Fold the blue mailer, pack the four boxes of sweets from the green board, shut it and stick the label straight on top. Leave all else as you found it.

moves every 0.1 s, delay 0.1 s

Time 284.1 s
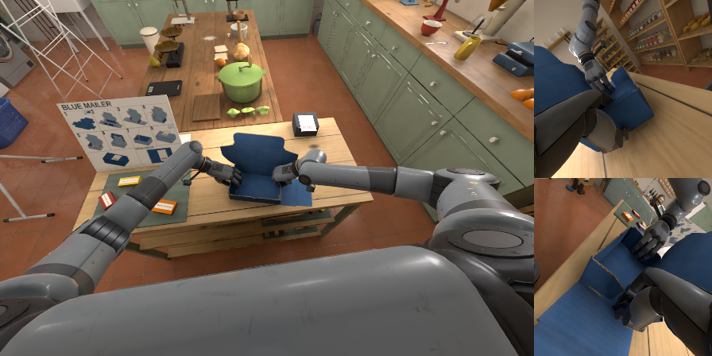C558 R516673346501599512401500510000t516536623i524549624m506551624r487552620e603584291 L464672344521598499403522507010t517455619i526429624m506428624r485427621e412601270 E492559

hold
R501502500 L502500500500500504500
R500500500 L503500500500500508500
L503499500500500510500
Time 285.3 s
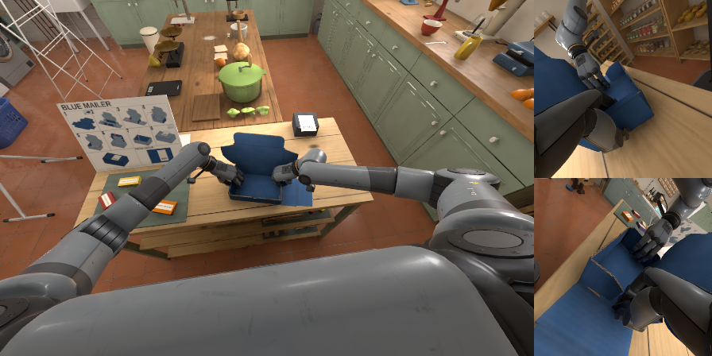C559 R516673345501599512401500511000t516537623i524549624m506550624r487552620e603584291 L464672344508600499401508508010t518456620i526431624m506429624r485428620e411600270 E492559

L499500501500500492500
hold
hold
R500502500 L501499500500499502500t503481491i499516496m500508498r500504499
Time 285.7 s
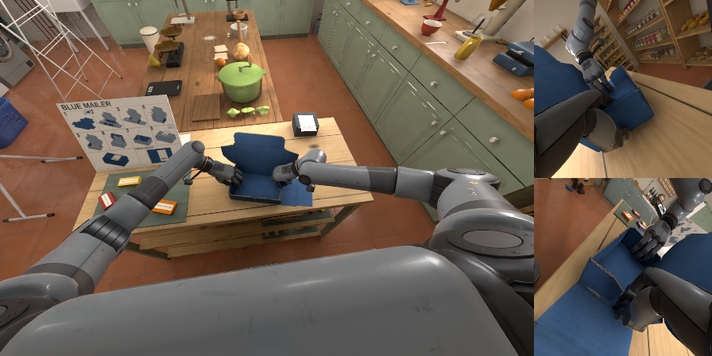C559 R516673345501599512401500511000t516536623i524549624m506550624r487551620e603584291 L464672344517599499402517508009t518456619i526431624m506429624r485428621e411601270 E492559

R500504500 L502499500500499504500t501493497i500505499m500503499r500501500
R500506500 L503499501500500504500t500501500i500499500m500499500r500499500
R500508500 L503499501500500504500r500499500
R500510500 L502499501500500504500t500500499i500499499m500499499r500498500
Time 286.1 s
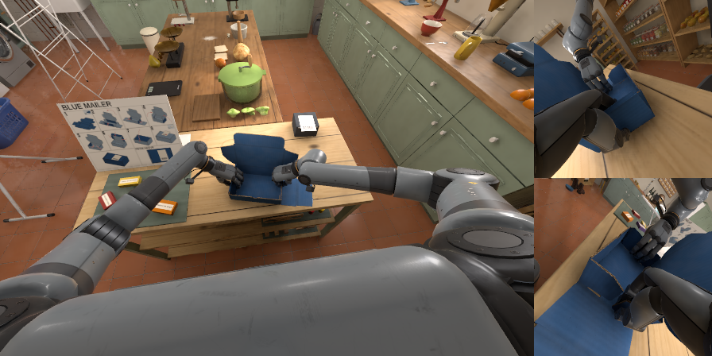C558 R516673346501599512401500511000t516536623i524548624m506550624r487551620e602585292 L465672345511599499401511508016t517461621i526428625m506427624r485426621e411600271 E492559

R501511500m500491495 L501499501500500503500t500499499i500499500m500498500r500498500
R501512500t507539479i498479488m500490494r500497499 L501499501500500503500t500505500i500495500m500495500r500495500
L501499502500500504500t500520502i501489500m500489500r499491500e496496501
L501498502500500504500t500525502i501489500m500488500r499493500
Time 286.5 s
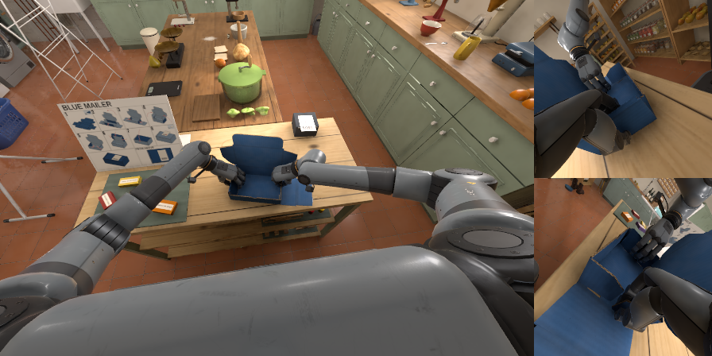C558 R516674346501599513401499511000t516536623i524548624m506549624r487550620e602585292 L465671345505600499400505508031t517469622i526421625m506420624r485421621e410600272 E492559

L501499501500500503500t500517502i501491500m500491500r500498500
L501500501500500503500t500506501i500496500m500499500
L500500501500500503500i500502500m500504500
L500499502500500502500t500499500i499506500m500506500r500502500
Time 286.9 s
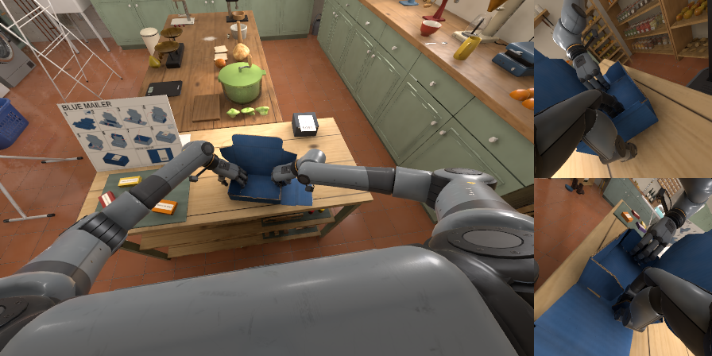C558 R515674346501599513401499511000t516536623i524548624m506549624r487550620e602585292 L466670345501600500400501508056t517485624i527413625m506413624r484417621e409599272 E492559

L500499502i499507500m500505500
L500499502i499505500m500504500
L499499501500499501500i500504500m500504500
L499498495504494504500i500504500
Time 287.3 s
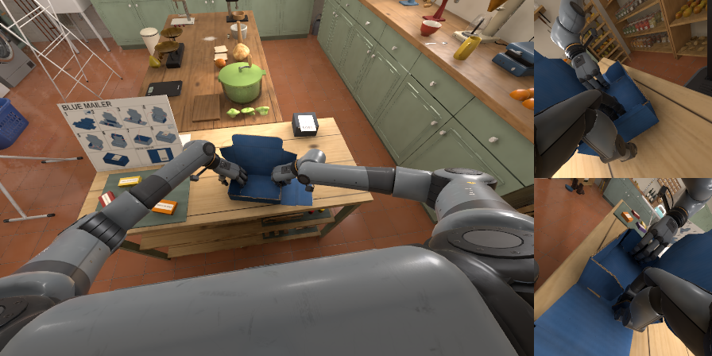C558 R515674346501599512401499510000t516536623i524548624m506549624r487550620e602585292 L466669345500600500400500508049t517485624i527419625m506419624r484419621e409599272 E492559

L499497488508489506500m500503500r500502500
L500496485510487506500
L501497486510486505500i500502500
L502499487510485504500i500501500
